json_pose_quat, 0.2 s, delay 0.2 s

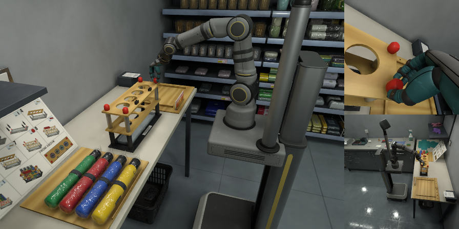R 506 -88 1076, 2 2 -100, 86 -51 0, 17, tips 13 22 105, 19 52 106, 3 52 105. Base. Camera 75 965 1524, 27 -82 -51, -95 -30 -2
{"arm": {"position": [0.506, -0.088, 1.076], "rotation": [0.006, -0.868, -0.496, -0.014], "gripper": 0.017, "thumb": [0.013, 0.022, 0.105], "index": [0.019, 0.052, 0.106], "middle": [0.003, 0.052, 0.105]}, "base": [0.000, 0.000, 0.000]}

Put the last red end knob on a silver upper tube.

{"arm": {"position": [0.506, -0.088, 1.070], "gripper": 0.002, "thumb": [0.015, 0.031, 0.103], "index": [0.018, 0.045, 0.103], "middle": [0.003, 0.050, 0.105]}}
